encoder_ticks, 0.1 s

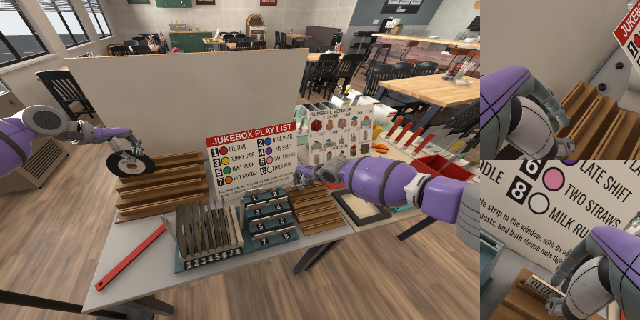R joints 91 39 -103 69 66 -27 27, 610 -199 87, 0 0 -100, 94 35 0, 15, tips 15 32 124, 21 62 125, 4 62 126, -13 62 122. L joints 75 79 -59 87 103 -47 -10, 518 407 281, 3 -23 -97, -97 21 -8, 15, tips 15 -31 124, 21 -62 125, 4 -62 125, -13 -62 122. Torso joints 482. Base. Head 6 42. Camera 142 9 639, 73 8 -67, 11 -99 0
3079,2488,874,2835,2802,1746,2353,15,15,32,124,21,62,125,4,62,126,-13,62,122,2903,2944,1377,3038,3219,1513,1938,15,15,-31,124,21,-62,125,4,-62,125,-13,-62,122,482,0,0,2048,2118,2530

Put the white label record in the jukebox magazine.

3079,2488,874,2836,2801,1745,2354,15,15,32,124,21,62,125,4,62,126,-13,62,122,2942,2922,1363,2932,3161,1503,2053,16,16,-32,124,21,-62,126,4,-62,125,-13,-61,121,482,0,0,2048,2117,2529
